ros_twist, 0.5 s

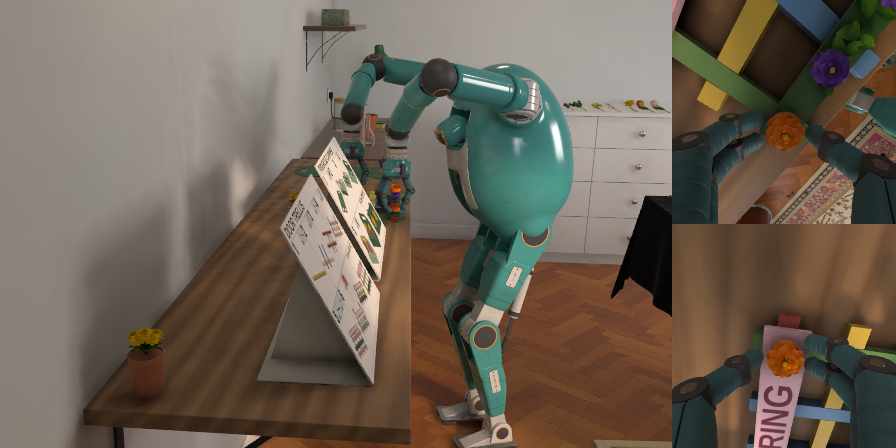R 433 -180 43, 0 0 -100, -100 7 0, 37, tips 0 -28 145, 12 27 147, -12 27 146. L 358 128 41, 1 -1 -100, -95 -30 0, 38, tips 0 29 145, 12 -27 146, -12 -27 146. Base. Camera 905 2217 582, -17 -95 -27, -99 17 1

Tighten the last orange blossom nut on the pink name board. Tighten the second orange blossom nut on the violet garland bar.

right_twist: {linear: {x: 0.000, y: -0.001, z: 0.001}, angular: {x: 0.00, y: 0.00, z: 2.00}}
right_gripper: {position: 0.038}
right_thumb: {thumb_x: 0.000, thumb_y: 0.000, thumb_z: 0.000}
right_index: {index_x: 0.000, index_y: 0.000, index_z: 0.000}
right_middle: {middle_x: 0.000, middle_y: 0.000, middle_z: 0.000}
left_twist: {linear: {x: 0.000, y: 0.000, z: 0.003}, angular: {x: -0.02, y: 0.02, z: 2.01}}
left_gripper: {position: 0.039}
left_thumb: {thumb_x: 0.000, thumb_y: 0.000, thumb_z: 0.000}
left_index: {index_x: 0.000, index_y: 0.000, index_z: 0.000}
left_middle: {middle_x: 0.000, middle_y: 0.000, middle_z: 0.000}
cmd_vel: {linear: {x: 0.000, y: 0.000}, angular: {z: 0.000}}
